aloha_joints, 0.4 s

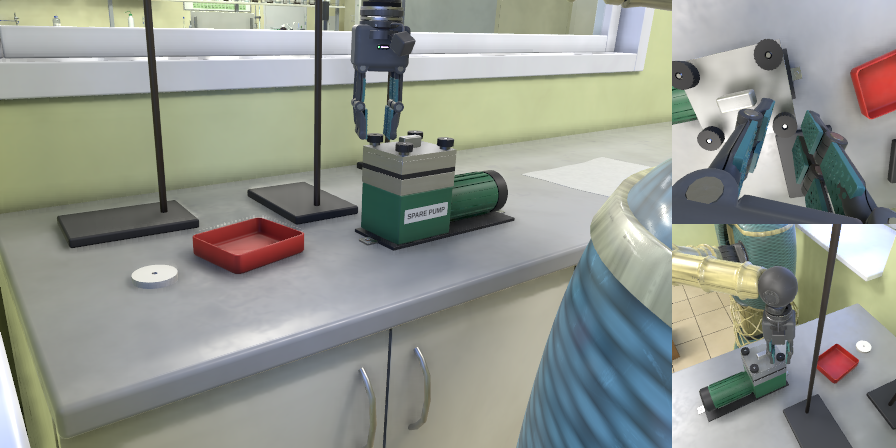R joints 135 45 60 96 -60 -91 -108, 734 -263 177, 1 0 -100, 49 87 1, 32. Torso joints 446. Camera 33 302 320, 77 -54 -32, -57 -82 2
[2.357, 0.784, 1.046, 1.672, -1.046, -1.587, -1.883, 0.29, 0.446]

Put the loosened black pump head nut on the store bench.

[2.446, 0.734, 0.920, 1.659, -0.967, -1.538, -1.130, 0.29, 0.446]
